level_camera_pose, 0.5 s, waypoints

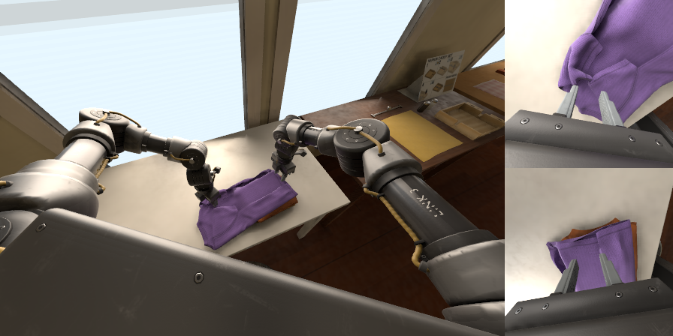R 130 667 436, 0 100 -1, 50 0 -87, 40. L -182 698 321, 0 100 0, 76 0 -65, 40. Base. Head 14 54. Camera 789, 0 81 58, 100 0 0
R533667359500600499550500413040 L455675330500600500576500435040 B500500500 E500500

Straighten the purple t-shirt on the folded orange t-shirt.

R538667358500600499546499411040 L459675332500600500573500432040 B500500528
